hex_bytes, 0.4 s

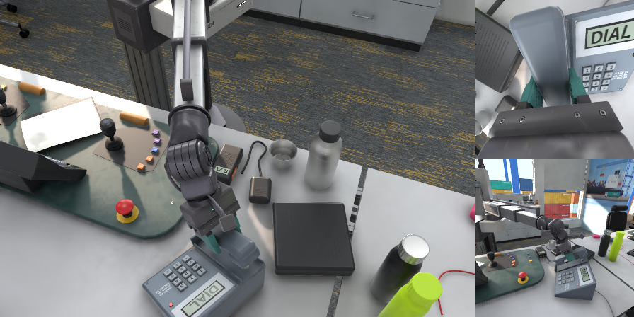R -30 724 385, 32 87 -37, -76 0 -66, 44. Base. Camera 843, 0 78 63, 100 0 0

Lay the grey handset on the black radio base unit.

8728017397FD805801A41800800800
